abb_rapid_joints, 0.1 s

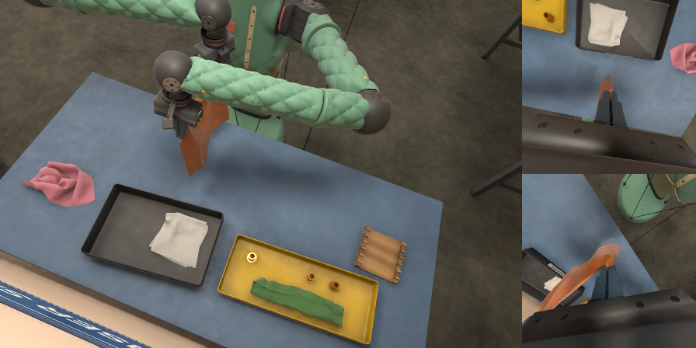R joints 114 24 -81 119 -62 95 -148, 506 64 336, 0 0 -100, -91 40 0, 2. L joints 108 34 -83 103 101 -101 -108, 737 64 330, 11 0 -99, 2 -100 0, 2. Torso joints 546. Base. Camera 1149 373 1089, -45 -8 -89, -35 93 9
T_ROB_R: MoveAbsJ [113.8,24.3,-80.7,119.5,-62.1,95.3,-147.9], vmax, fine, tool0;
T_ROB_R: g_MoveTo 2.2;
T_ROB_L: MoveAbsJ [107.5,33.8,-82.8,102.7,101.5,-100.5,-108.2], vmax, fine, tool0;
T_ROB_L: g_MoveTo 2.0;
Set_torso [546.0];
Set_base [0.0,0.0,0.0];

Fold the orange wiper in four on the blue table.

T_ROB_R: MoveAbsJ [114.1,24.3,-81.3,119.5,-62.1,94.7,-148.0], vmax, fine, tool0;
T_ROB_R: g_MoveTo 0.0;
T_ROB_L: MoveAbsJ [107.8,34.2,-82.9,103.4,100.4,-100.5,-108.8], vmax, fine, tool0;
T_ROB_L: g_MoveTo 0.0;
